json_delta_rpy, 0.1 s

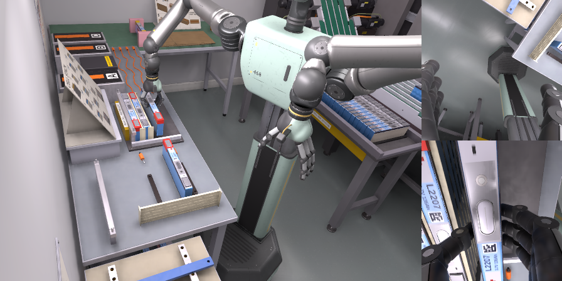R 181 -594 122, -1 2 -100, -91 42 1, 26, tips 0 -27 144, 23 17 147, 0 17 147, -23 17 147. L 423 245 467, 0 0 -100, 0 -100 0, 126, tips 0 76 145, 23 -74 147, 0 -74 147, -23 -74 147. Base. Camera 1116 483 1039, -64 -46 -62, -66 75 12

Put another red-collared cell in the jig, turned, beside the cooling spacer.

{"right": {"position": {"x": 0.1, "y": -0.1, "z": -5.6}, "rotation": {"roll": 0.2, "pitch": 0.1, "yaw": 0.0}, "grip": 0.09}}
